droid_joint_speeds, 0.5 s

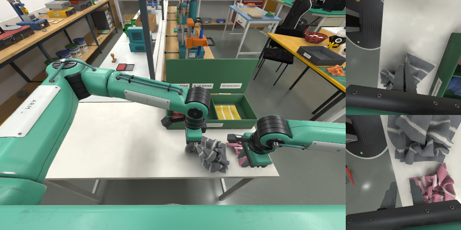R joints 91 71 -110 143 -105 79 -17, 345 -284 105, 0 0 -100, 100 0 0, 28. L joints 91 9 -95 113 88 -86 14, 403 -69 160, 1 1 -100, 100 0 1, 2. Torso joints 687. Base. Head 0 49. Camera 133 -2 626, 66 0 -75, 0 -100 0

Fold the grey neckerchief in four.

[0.00, 0.00, 0.00, 0.00, 0.00, 0.00, 0.00, 0.74, 0.01, 0.01, 0.01, 0.01, 0.01, -0.01, -0.01, 1.00, 0.000, 0.000, 0.000, 0.000, 0.00, 0.00]
